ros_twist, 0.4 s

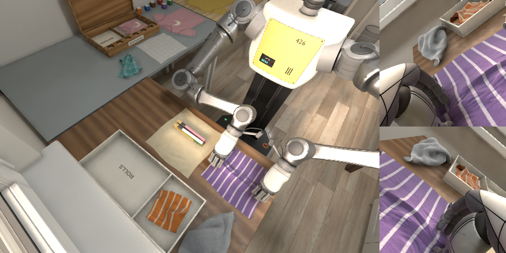R 544 47 16, 2 0 -100, 100 0 2, 29, tips 15 31 133, 25 76 135, 6 77 135, -11 77 131. L 542 233 16, 2 0 -100, -100 0 -2, 31, tips 15 -30 133, 25 -76 135, 6 -78 135, -11 -77 131. Base. Camera 921 121 774, -46 -32 -83, -64 77 6

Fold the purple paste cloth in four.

right_twist: {linear: {x: 0.000, y: 0.000, z: 0.000}, angular: {x: 0.00, y: 0.00, z: 0.00}}
right_gripper: {position: 0.035}
right_thumb: {thumb_x: 0.000, thumb_y: -0.002, thumb_z: 0.001}
right_index: {index_x: -0.001, index_y: -0.004, index_z: 0.001}
right_middle: {middle_x: 0.000, middle_y: -0.004, middle_z: -0.001}
right_ring: {ring_x: 0.000, ring_y: -0.006, ring_z: 0.000}
left_twist: {linear: {x: 0.000, y: 0.000, z: 0.000}, angular: {x: 0.00, y: 0.00, z: 0.00}}
left_gripper: {position: 0.025}
left_thumb: {thumb_x: 0.003, thumb_y: -0.028, thumb_z: -0.004}
left_index: {index_x: -0.003, index_y: 0.014, index_z: -0.002}
left_middle: {middle_x: 0.000, middle_y: 0.005, middle_z: 0.000}
left_ring: {ring_x: -0.001, ring_y: 0.013, ring_z: 0.000}
cmd_vel: {linear: {x: 0.000, y: 0.000}, angular: {z: 0.000}}
